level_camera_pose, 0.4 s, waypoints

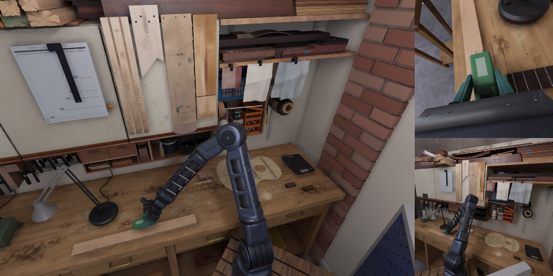R -372 1067 746, -62 77 -18, -28 0 96, 47. Camera 1138, -1 56 83, 100 1 0
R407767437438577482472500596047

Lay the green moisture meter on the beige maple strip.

R389772425438576482472500596038
